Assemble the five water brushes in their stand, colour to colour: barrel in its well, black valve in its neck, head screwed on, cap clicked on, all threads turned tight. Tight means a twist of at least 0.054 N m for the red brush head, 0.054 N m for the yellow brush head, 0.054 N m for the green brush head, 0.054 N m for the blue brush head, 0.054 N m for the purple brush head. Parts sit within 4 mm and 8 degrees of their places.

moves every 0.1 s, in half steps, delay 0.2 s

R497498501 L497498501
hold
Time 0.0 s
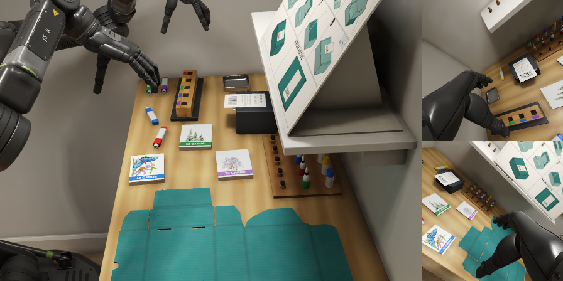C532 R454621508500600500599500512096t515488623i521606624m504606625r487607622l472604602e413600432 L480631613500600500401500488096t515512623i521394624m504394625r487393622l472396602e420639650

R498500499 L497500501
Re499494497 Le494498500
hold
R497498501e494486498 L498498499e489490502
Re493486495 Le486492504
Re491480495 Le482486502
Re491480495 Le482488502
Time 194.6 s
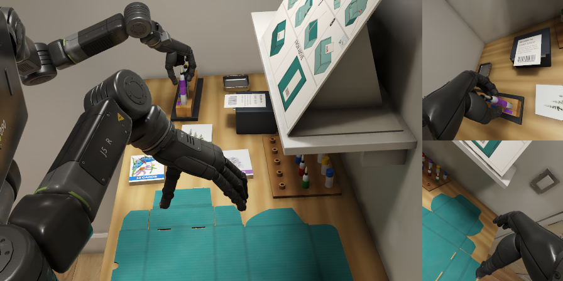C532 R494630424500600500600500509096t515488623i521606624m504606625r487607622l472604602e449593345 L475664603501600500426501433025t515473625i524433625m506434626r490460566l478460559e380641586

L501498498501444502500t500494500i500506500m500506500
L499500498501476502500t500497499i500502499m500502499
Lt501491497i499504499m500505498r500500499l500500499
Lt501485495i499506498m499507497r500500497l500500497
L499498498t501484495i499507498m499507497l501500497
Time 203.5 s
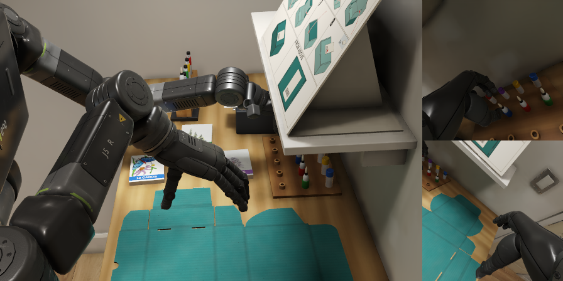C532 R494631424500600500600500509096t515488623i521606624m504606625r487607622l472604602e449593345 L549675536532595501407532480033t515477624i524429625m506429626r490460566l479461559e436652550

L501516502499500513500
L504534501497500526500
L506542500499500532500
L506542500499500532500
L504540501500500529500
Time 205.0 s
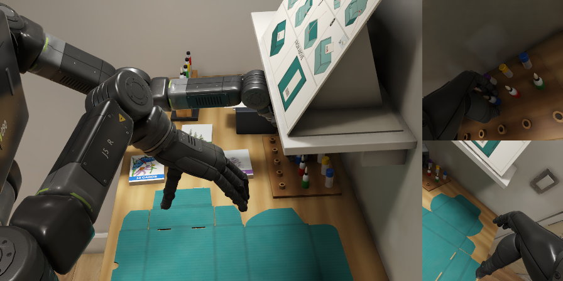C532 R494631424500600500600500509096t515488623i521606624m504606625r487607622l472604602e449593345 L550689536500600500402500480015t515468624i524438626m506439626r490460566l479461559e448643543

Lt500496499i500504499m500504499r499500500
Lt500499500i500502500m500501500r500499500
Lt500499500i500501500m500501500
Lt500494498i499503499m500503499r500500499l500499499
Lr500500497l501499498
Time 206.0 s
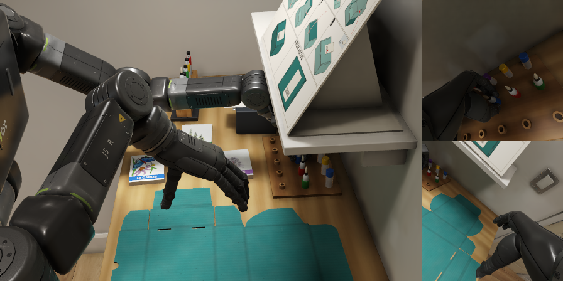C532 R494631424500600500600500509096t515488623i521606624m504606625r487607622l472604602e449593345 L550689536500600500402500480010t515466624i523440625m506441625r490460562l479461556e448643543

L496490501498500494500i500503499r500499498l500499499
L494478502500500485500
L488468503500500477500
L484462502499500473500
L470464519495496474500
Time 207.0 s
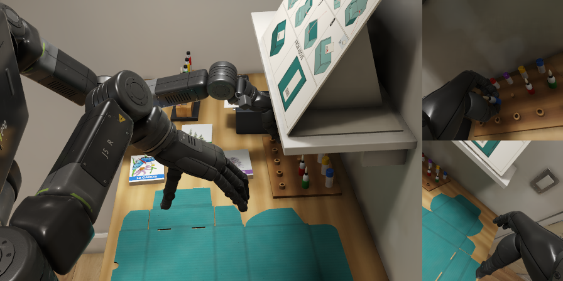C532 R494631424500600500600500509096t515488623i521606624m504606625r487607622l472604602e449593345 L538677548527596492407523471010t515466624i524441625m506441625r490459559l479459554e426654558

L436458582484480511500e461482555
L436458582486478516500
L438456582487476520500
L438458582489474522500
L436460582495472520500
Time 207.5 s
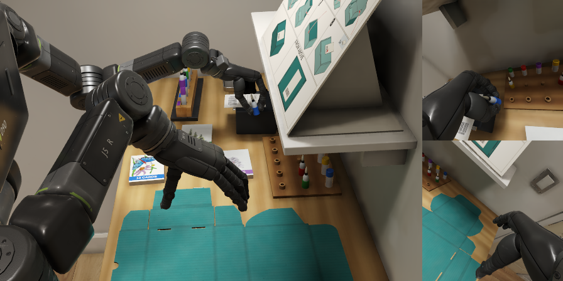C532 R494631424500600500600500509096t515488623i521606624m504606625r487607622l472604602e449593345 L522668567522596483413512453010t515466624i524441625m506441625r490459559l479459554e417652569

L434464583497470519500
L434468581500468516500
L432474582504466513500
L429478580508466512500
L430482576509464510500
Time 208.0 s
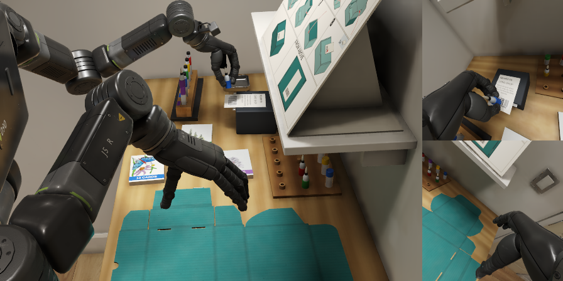C532 R494631424500600500600500509096t515488623i521606624m504606625r487607622l472604602e449593345 L505659589511598484428497431010t515466624i524441625m506441625r490459559l479459554e411645579

L430486570509464510500
L428490562510464512500
L430492555510466512500
L436496545509470510500t502495499r500499499
L447506534507476509500
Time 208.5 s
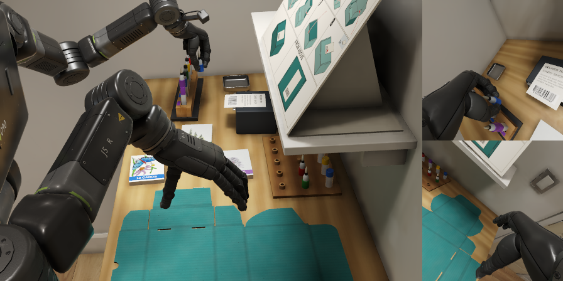C532 R494630424500600500600500509096t515488623i521606624m504606625r487607622l472604602e449593345 L487656608506600494454497411010t515466624i524441625m506441625r490459559l479459554e402641585

L462516521506484507500
L478516510504490505500
L490508503
hold
hold
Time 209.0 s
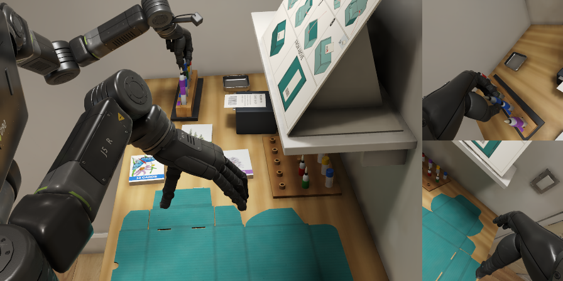C532 R494630424500600500600500509096t515488623i521606624m504606625r487607622l472604602e449593345 L476659615500600499469499405010t516466624i524441625m506441625r490458559l479459554e395641586

hold
hold
L501498498t500495498
L501498496
L501498496
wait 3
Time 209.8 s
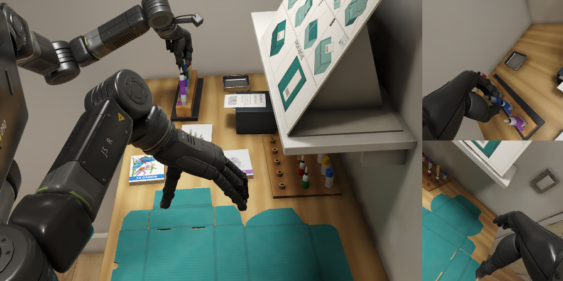C532 R494630424500600500600500509096t515488623i521606624m504606625r487607622l472604602e449593345 L476659615500600499469499405010t516466624i524441625m506441625r490458559l479459554e395641586

L500502500
L501506502502500499500
L500508500
L499508498
L499510498e496498501
L500510500
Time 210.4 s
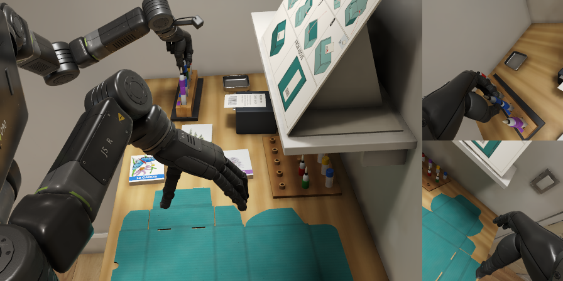C532 R494630424500600500600500509096t515488623i521606624m504606625r487607622l472604602e449593345 L476660615500600500469500405010t516466624i524441625m506441625r490458559l479459554e395641586

L500510500
L499510498
L499510498
L499508498
L499506498
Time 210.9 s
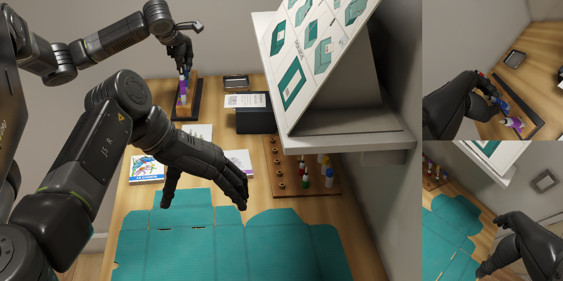C532 R494630424500600500600500509096t515488623i521606624m504606625r487607622l472604602e449593345 L476663615500600500469500405010t516466624i524441625m506441625r490458559l479459554e394642586

hold
hold
L499500498500530500500t500490498i499505499m500504499
L499502498501562502500t500484495i499508498m499507497l500500499
L498500501501586502500t501482494i498509497m499508497r499499498l500499498
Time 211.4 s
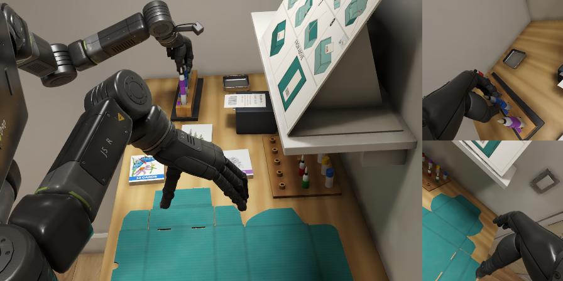C532 R494630424500600500600500509096t515488623i521606624m504606625r487607622l472604602e449593345 L476664615501600500467500406010t516466624i524441625m506441625r490458559l479459554e394642585

L498502501498600501500
L498502501500606500500i498508497l500499498
L500500500499606498500t500484494r500500499
L500500500500608500500t500484495e497466519
L501500502500608500500
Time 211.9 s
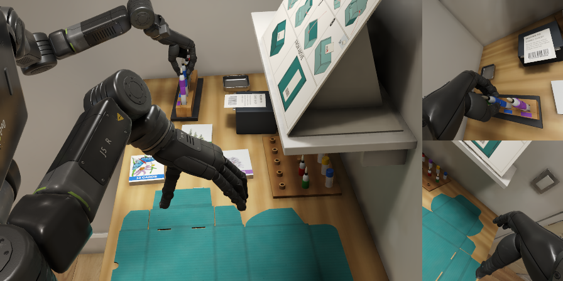C532 R494630424500600500600500509096t515488623i521606624m504606625r487607622l472604602e449593345 L476664615499600500409499459008t516465624i523442625m505442625r490457557l478458552e380635590

L502502501499608498500
L502502499499608498500t500486495i499507498m500507497r500499499
L500500500500604500500t500487496i499506498m500506498
L500500500500600500500t500490496i499505498m500504498
L502502499498592501500t500496499i499502499m500502499
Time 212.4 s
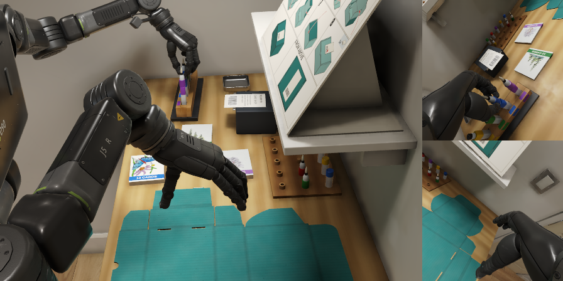C532 R494630424500600500600500509096t515488623i521606624m504606625r487607622l472604602e449593345 L476664615500600501414500550008t515465624i524442625m505442625r490457556l478458551e387627595

L502500499498580501500t500501500i499500500m500500499r500501500
L499494498500540500500t500501500i500499500m500499500
L498490499502496499500t500501500i500498500m500498500
L496490499500460500500t499501500i500498500m500497501
L496490499500438500500t499504500i500495500m500495500r500500501l500500501
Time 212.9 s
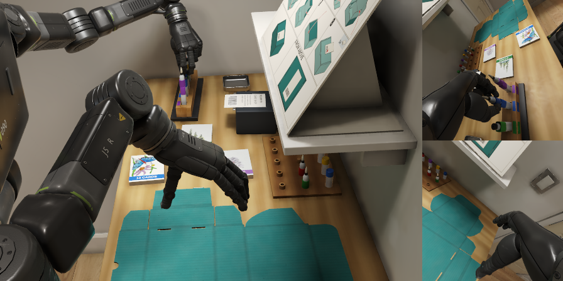C532 R494631424500600500600500509096t515488623i521606624m504606625r487607622l472604602e449593345 L476664615500600500456500590012t516467624i524440625m505441624r490458556l478458551e409622594

L497494497500422500500t499506500i500495500m500494500r500501504l500501501e411514508
L499496496500412500500m501495500l501502505
L499498496500406500500i500498500r500502507l500501503
L499498496500402500500i500499500r500501505l501501505e424516490
L499498496500400500500r500501505l501501504
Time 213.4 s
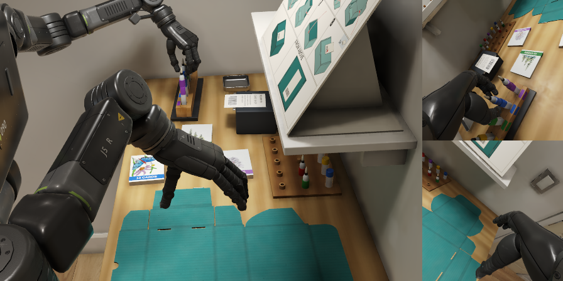C532 R494630424500600500600500509096t515488623i521606624m504606625r487607622l472604602e449593345 L476663615500600500412500547024t515473624i524434625m506434625r490459560l478460554e390624596

L501498498499400498500r500500502
L501500498499400498500r500500502l500500502e485526485
L501500498500400500500l500500501
L501498498500398500500l500500501
L503498497500398500500t500499500i500501500
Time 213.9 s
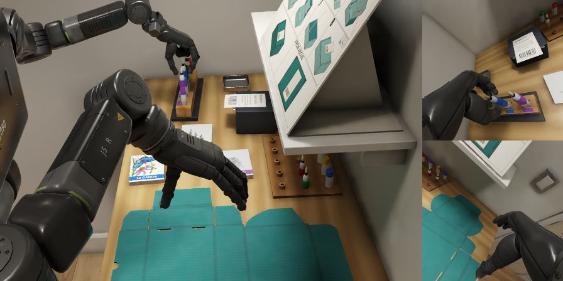C532 R494630424500600500600500509096t515488623i521606624m504606625r487607622l472604602e449593345 L475663615500600500408500461025t515473624i524434625m506434625r490460566l479461559e377629593

L501498498500408500500t500495500i500504500m500504500
L502498499501422502500
L502498499501448502500t500496500i500505500m500504500
L501498498500476500500t500496500i500505500m500504500
Lt500496500m500504500
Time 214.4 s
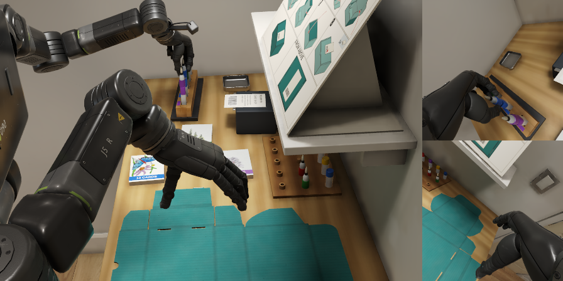C532 R494631424500600500600500509096t515488623i521606624m504606625r487607622l472604602e449593345 L476663615500600500467500406016t515469624i524438625m506437625r490460566l479461560e391635590

Lt500499500i500501500m500500501
Lt501492498i499504499m500503499r500500498l500500499
Lt502485495i499507497m500506497r500500497l500500497
L500498500501510502500t502482494i499509497m499508496l501500497
L500498500501536502500r500500497
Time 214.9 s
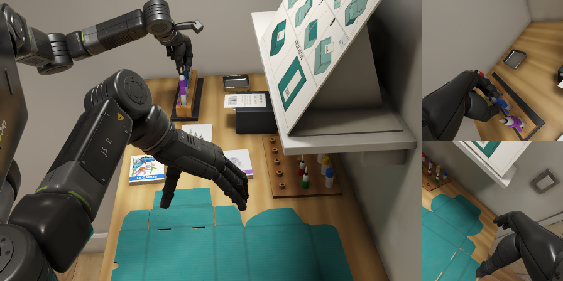C532 R494630424500600500600500509096t515488623i521606624m504606625r487607622l472604602e449593345 L476663615501600500469500405010t515466624i523441625m506440625r490460565l479461559e391636590

L498498499500564500500t501483494i498509497m499509497r500500497l501499498
L498498499500588500500l500500498
L498498499500600500500i498509497r500500497l500500498
L498498501500604500500t501485495m501507497l500500498
L500498500499602498500t500486495i498508497r500499497l500499498
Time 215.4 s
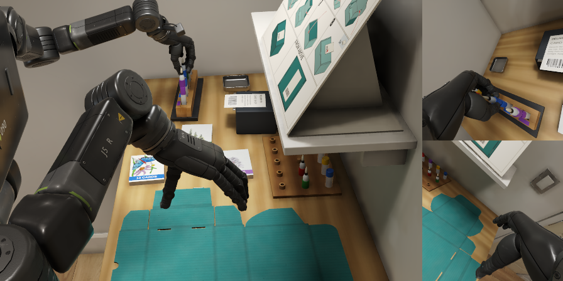C532 R494630424500600500600500509096t515488623i521606624m504606625r487607622l472604602e449593345 L476663615499600500427500432007t516464624i524442625m505441625r490460561l479460555e383632592

L500498500499600498500t500487495m500506497l500499498e503480510
L500498500500598500500t499489496i498506498m500505498r500499498l500499498
L500498500498598501500i499506498
L500498500498600501500t499487496i499507498r499499498l500499499
L500498500499596498500
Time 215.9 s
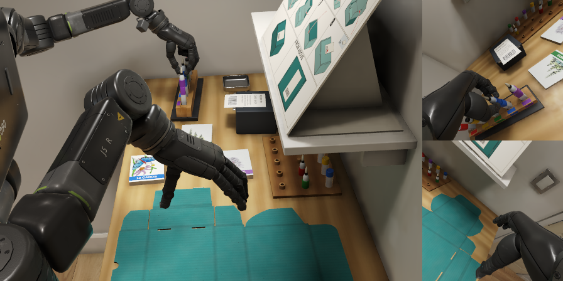C532 R494630424500600500600500509096t515488623i521606624m504606625r487607622l472604602e449593345 L476663615499600501401499515008t516465624i523442625m506441625r490459558l479459552e379625595

L500498500500592500500r499499499
L502498499500588500500t500493498i499504499m500503499
L502498499502580499500t500499500i500501500m500501500r501500501
L501498498502558499500t500501500i500499500m500499500
L499498498500512500500t500502500i500498500m500498500
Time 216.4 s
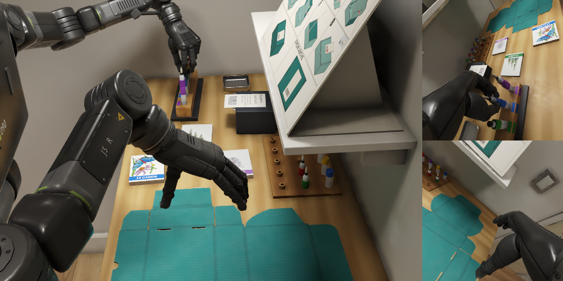C532 R494630424500600500600500509096t515488623i521606624m504606625r487607622l472604602e449593345 L476663616500600500450500586009t516465624i524441626m506440625r490458556l478458551e405621595

L498498499500470500500t500502500m500497500
L498496499502446499500t500502500i500497500m500497500
L498496499502432499500t500505500i500494500m500495500r499501502l500502502
L499496496500422500500l500501503e411502508
L501496496500414500500m500497500r500501506l501503504e418520496
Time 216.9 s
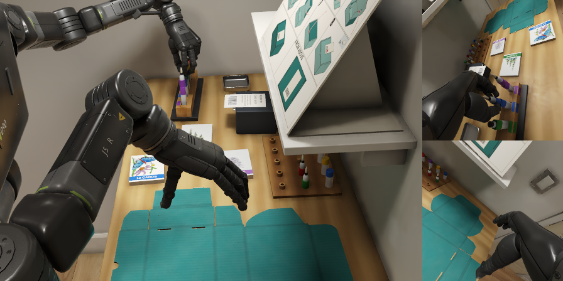C532 R494630425500600500600500509096t515488623i521606624m504606625r487607622l472604602e449593345 L476664616500600500436500577015t515468624i524438626m506437625r491458557l478458551e401621596

L501496496499406498500t500502500l501501505
L499498498499402498500r500500503e434524487
L499498496500400500500r500500502l500500503
L499498496500400500500r500500502
L501498496500400500500l500500502e492522488
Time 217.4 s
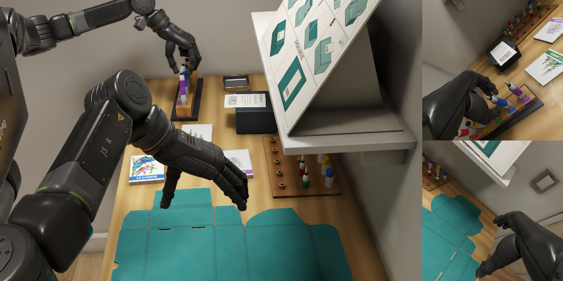C532 R494630424500600500600500509096t515488623i521606624m504606625r487607622l472604602e449593345 L476663615500600500400500497024t515473624i524434626m506433625r490460563l479461558e378626595

L501498498500400500500r500500502
L504498499500398500500
L502500499500402500500t500497500i500504500m500503500
L502498499500412500500t500495500i500506500m500505500
L501498498500428500500i500506500m500505500
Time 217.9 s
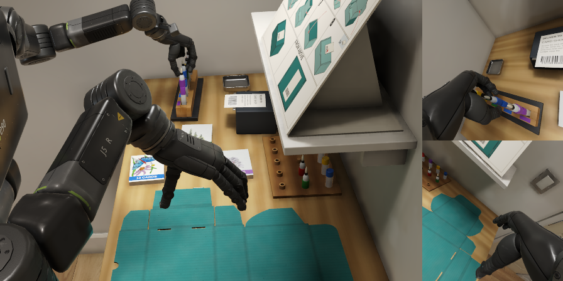C532 R494630424500600500600500509096t515488623i521606624m504606625r487607622l472604602e449593345 L476663615500600500432500426024t515473624i524434626m506433625r490460566l479461560e380630593

L501498498500460500500t500496500i500505500m500505500
L499498498501486502500t500496500m500504500
L498498499501498502500t500497499i499503499m500502499
Lt501490497i498506498m500504498r500500498l500500498
Lt501483494i498509497m500507496r500500497l501500497
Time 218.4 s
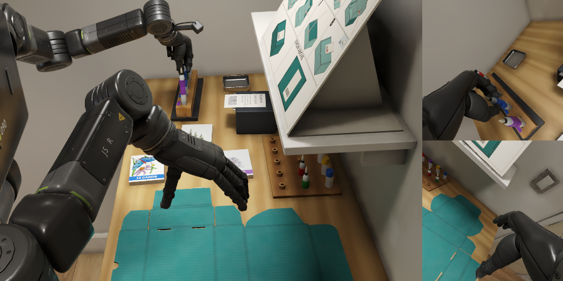C532 R494630424500600500600500509096t515488623i521606624m504606625r487607622l472604602e449593345 L476663615500600500468500405012t515467625i524441626m506440626r490460566l479461560e391634591

Lt501483494
Lt501487496i499507498m499506498r500500497l501499497
Lt501489497i499506498m499504499r500500497
L500498500500514500500l500500498
L500498500500542500500t501490497m500504498r500500497l500500498
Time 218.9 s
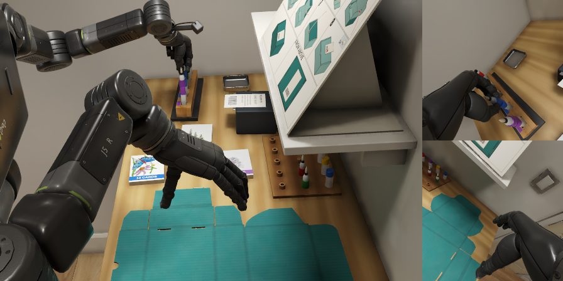C532 R494630424500600500600500509096t515488623i521606624m504606625r487607622l472604602e449593345 L476663615500600500468500405009t515465624i524442626m506441625r491460562l479460556e391634591

L498498499500570500500t501491497l500500498
L498498499500590500500r499500497l500499498
L498498499500600500500t500490496r499499498l500499498
L500498500500602500500t500488496m500504498
L500498500499602498500t500487496i498507497m500505498r500499499l500499499
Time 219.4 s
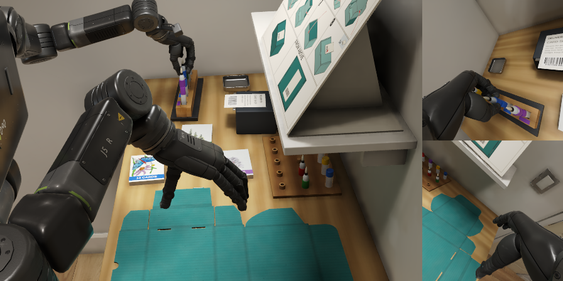C532 R494630424500600500600500509096t515488623i521606624m504606625r487607622l472604602e449593345 L476663615499600500419499442009t516466624i524442625m506441624r490460558l479460553e379628594

L500498500499600498500t501485495i498509497m500506498r500499499l500499499e507480510
L500498500499598498500t501484494m500507497
L500498500500598500500r500499499
L500498500500598500500m500506497r500499499
L501498502500592500500t500485495r500498499
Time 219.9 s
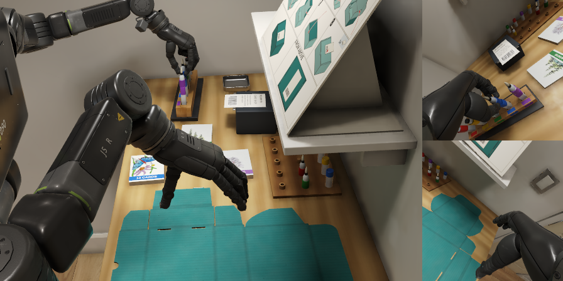C532 R494630424500600500600500509096t515488623i521606624m504606625r487607622l472604602e449593345 L476664615500600500402500518008t516465624i524442626m506441625r490458557l478458551e379623596

L500498500500588500500
L502498499500584500500t500492498i499505498m500503499r499500500
L501498498500580500500t500499500i500501500m500501500r500501500
L501496498500556500500t501500500i500499500m500499500
L499496498502510499500t500501499i500498500m500498500
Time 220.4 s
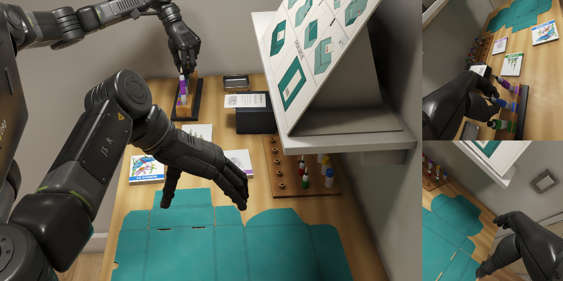C532 R494630424500600500600500509096t515488623i521606624m504606625r487607622l472604602e449593345 L476664616500600500444500583009t515466624i524442625m506441624r490457556l478458551e400621596

L498498499502470501500t500501499i500497500m500498500
L496498499502446499500t500502500i500497500m500497500
L498496499500430500500t500505500i500493500m500494500r500501502l500501501
L501494496499422498500t500505501r500502506l501502505e416514505
L501496496499414498500i500496500r500501505l500501504e418522496
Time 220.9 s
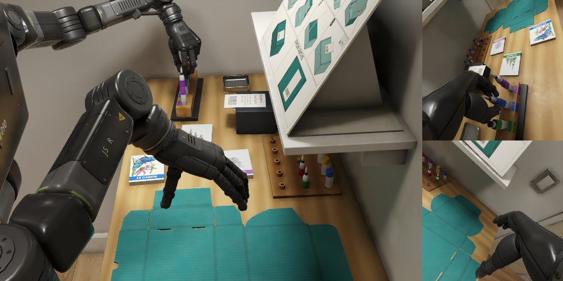C532 R494630425500600500600500509096t515488623i521606624m504606625r487607622l472604602e449593345 L476664616500600500436499577015t516468624i524438626m506438625r490458556l478458551e401621596

L499498496500406500500m500499501l500501503
L499496498500402500500r500500502l500500502e431512490
L499498496500402500500r500500502
L499500496499402498500r500500502l501500502
L501498498500402500500r500500502e491520490
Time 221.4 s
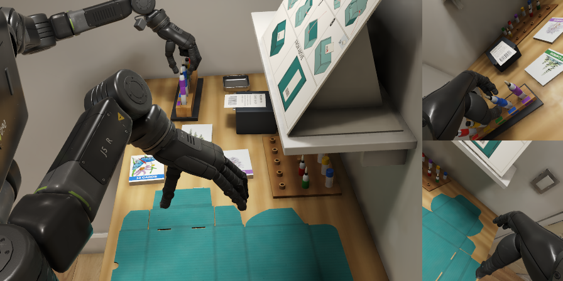C532 R494630424500600500600500509096t515488623i521606624m504606625r487607622l472604602e449593345 L476663615500600500400500507025t515473624i524433626m506433625r490459562l478460556e381624596

L503498497500400500500r500500502l500500502
L503498497500398500500r500500502
L501498498500400500500t500497500i500504500m500503500r500500502l500501502
L502498499500412500500t500495500i500506500m500506500
L502498499500428500500i500506500
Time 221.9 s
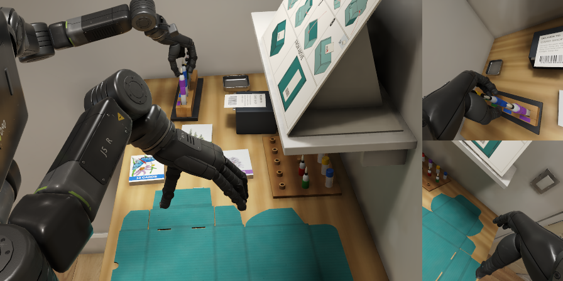C532 R494630424500600500600500509096t515488623i521606624m504606625r487607622l472604602e449593345 L476664615500600500432500427025t515473624i524433626m506433626r490459565l478460559e380629594

L500498500501456502500t500496500i500505500m500506500
Lt500496500
L499498498500496500500t500495499i499504499m500503499l501500499
L499500498500500500500t501488496i499506498m500505497r500500497l501499498
Lt501484494i498508497m499508496l501500497
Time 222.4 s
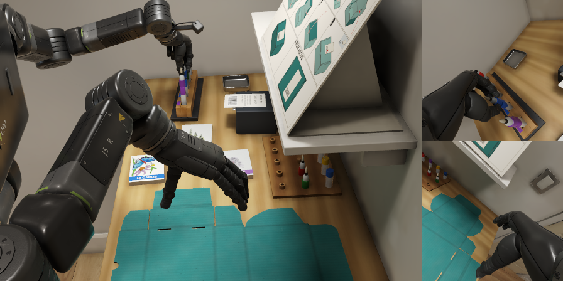C532 R494630424500600500600500509096t515488623i521606624m504606625r487607622l472604602e449593345 L476663615500600500469500405012t516468625i524440626m506441626r490459566l478461560e391633592

Lt501487495m499506497r500500497l501500497
Lt500489496m500507497r500500497l501500497
Lt500490497i499507498m500506498r500500497
L499498498500518500500t501489497r500500497l500500498
L498498499500548500500t501488497r500500497l500500498
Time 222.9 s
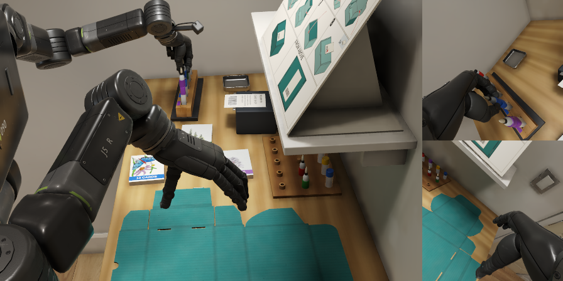C532 R494630424500600500600500509096t515488623i521606624m504606625r487607622l472604602e449593345 L476664615500600500469500405009t515466624i523442625m506442625r490459562l480461556e391633592

L498498499500576500500l500500498
L498498499500594500500r500499497l500499498
L498498501500600500500
L498498501500598500500
L500498500499596498500t500491497i499505498m500504498r499499499l500499499
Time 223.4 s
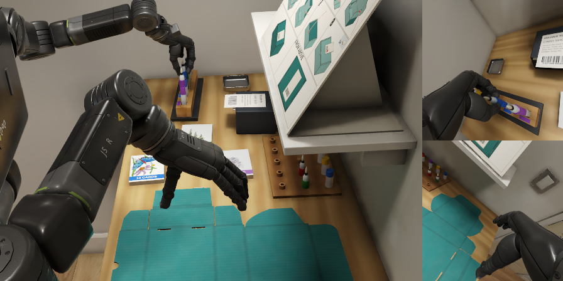C532 R494630424500600500600500509096t515488623i521606624m504606625r487607622l472604602e449593345 L476664615499600500416499445009t516466624i524442626m506442625r491459557l479460552e378626595

L502498499499594498500t500492497
L501498502499594498500t499493498i499504499m500503499r499499499l500499499
L500498500500590500500i499505499r500499499
L500498500500590500500t500489497i499506498m500504498
L500498500500588500500t500490497
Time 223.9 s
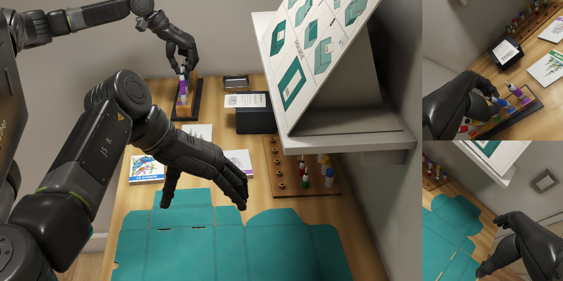C532 R494630424500600500600500509096t515488623i521606624m504606625r487607622l472604602e449593345 L476664615500600500402500517009t515466624i524441626m506442625r490458556l478459551e379621597

L500500500500584500500t500491497
L502500499500582500500t500494498i499504499m500503499e598516485
L501498498500580500500t500498500i500501500m500501500
L501498498500566500500t500501500i500499500m500499500
L501496498502524499500t500501500i500498500m500498500
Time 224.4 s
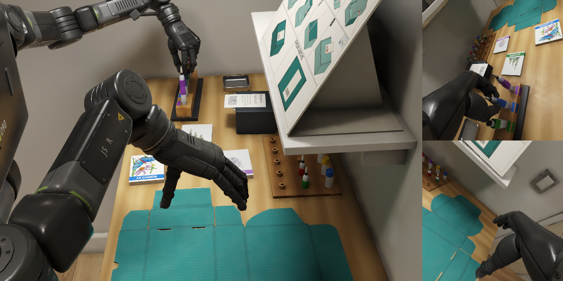C532 R494630424500600500600500509096t515488623i521606624m504606625r487607622l472604602e449593345 L476664616500600500441500581009t515466624i524442625m506442625r490457556l478459551e398621597

L499498498502482499500t500502500i500498500m500497500
L496498499502450501500t500502500i500497500m500497500
L498496499500436500500t500506500i500493500m500493500r500501502l500501501
L499494496499424498500t500504500r500501504l500501503e415508507
L499496496499416498500i500496500l500501503e415516499
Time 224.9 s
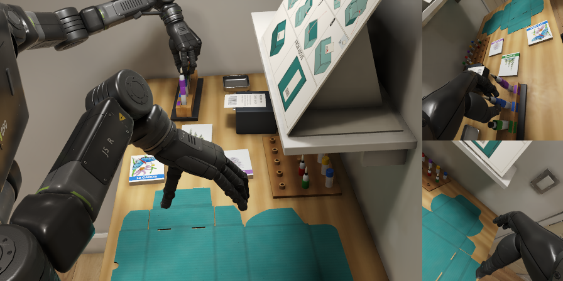C532 R494630425500600500600500509096t515488623i521606624m504606625r487607622l472604602e449593345 L476664616499600501438499579016t515469624i524438626m506438625r490457556l478459551e402621596

L499496496500408500500r500501506l501501505
L499498498500404500500e429514491
L499498498500404500500r500501505l500500503
L499500496500404500500r500500502l500500502
L501498496500402500500r500500502l500500502e485518490
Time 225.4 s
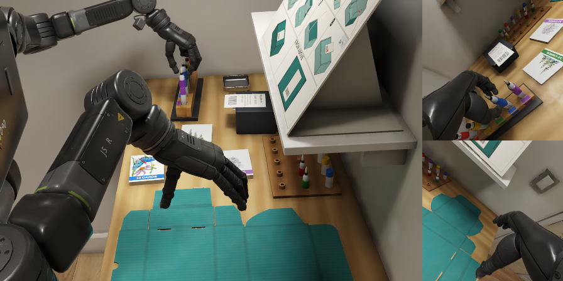C532 R494630424500600500600500509096t515488623i521606624m504606625r487607622l472604602e449593345 L476664616500600500401500512025t515473624i524433626m506433625r490459563l479461557e381624596

L503498495499400498500
L503498497500400500500
L502500499500398500500t500499500i500502500
L502498499502408499500t500495500i500506500m500504500
L502498499502422499500
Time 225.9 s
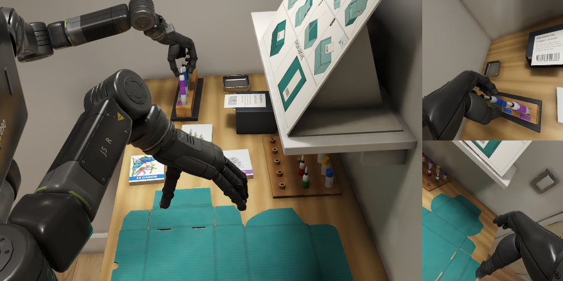C532 R494630424500600500600500509096t515488623i521606624m504606625r487607622l472604602e449593345 L476664615500600500428500431025t515473624i524433626m506433625r490460566l478460559e379628594

L501496498500446500500t500495500i500506500m500504500
Lt500496500m500505500
Lt500496500
Lt500497499i499503499m500501500
Lt501492497i499506498m500502498r500500498l501500498
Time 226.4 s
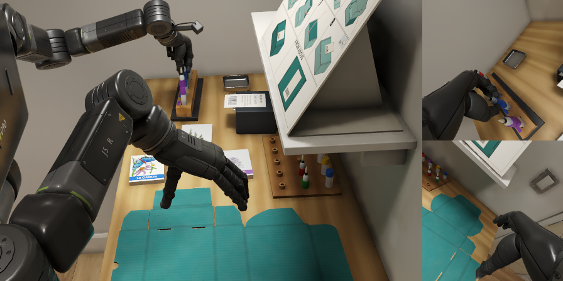C532 R494631424500600500600500509096t515488623i521606624m504606625r487607622l472604602e449593345 L476663615501600500469500405012t515467625i524440626m506439625r490460566l478460559e390633591

Lt501491497r500500497
Lt500493498m500503499l501500497
Lt500492498i499506498m500504499r500500497
L500498500500504500500t501488496i498508497m500505498r500500497l500500498
L500498500500528500500i498507498m500505498l500500498
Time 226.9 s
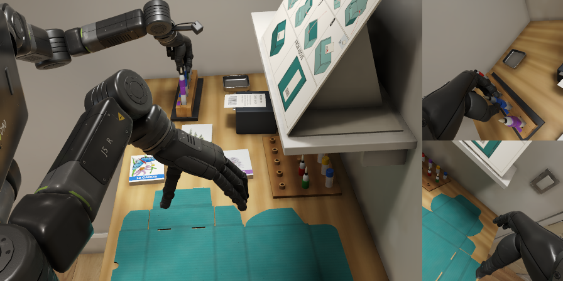C532 R494630424500600500600500509096t515488623i521606624m504606625r487607622l472604602e449593345 L476664615500600500468500405009t515465624i524442625m506440625r490460563l479460556e390633592

L498498499500558500500r500500497l500500498
L498498499500584500500t501487496i499508498m500506498l500499498
L498498499500600500500t501485495i498509497r500499497l500499498
L498498501500602500500t501484494i498510496m500507497l500499498
L498498501500600500500t501486495i498508497m500506497
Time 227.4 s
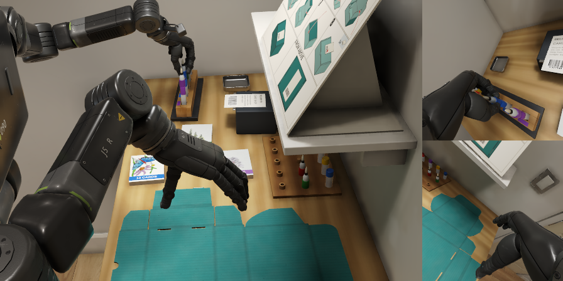C532 R494630424500600500600500509096t515488623i521606624m504606625r487607622l472604602e449593345 L476664615500600500430500429008t516465624i524442626m506440625r490460559l479460553e382629594

L500498500500594500500t500487495r499499498l500499499
L500498500499594498500t500487496l500499499
L502498499499592498500r499499499
L502498499500590500500r500498499
L500498500500588500500
